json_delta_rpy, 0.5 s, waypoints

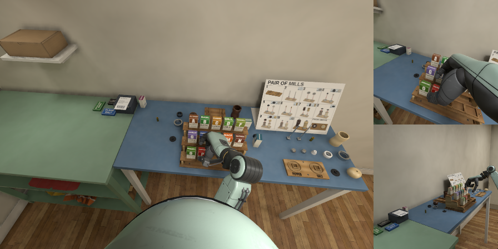R 473 -27 201, 16 44 -88, 99 -2 17, 31, tips 20 21 148, 19 91 150, 8 53 89, -14 48 79. Base. Head 5 50. Camera 107 6 808, 64 5 -77, 8 -100 0

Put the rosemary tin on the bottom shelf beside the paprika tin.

{"arm": {"position": {"x": 60.4, "y": -133.7, "z": 33.4}, "rotation": {"roll": -15.0, "pitch": 3.2, "yaw": -29.8}, "thumb": {"thumb_x": 0.1, "thumb_y": -0.4, "thumb_z": 0.0}, "index": {"index_x": -0.1, "index_y": -0.4, "index_z": 0.0}, "middle": {"middle_x": -0.1, "middle_y": 0.2, "middle_z": 0.3}, "ring": {"ring_x": 0.0, "ring_y": 0.6, "ring_z": -0.3}}, "base": {"forward": -0.1, "left": 0.0, "turn_left": 0.0}}
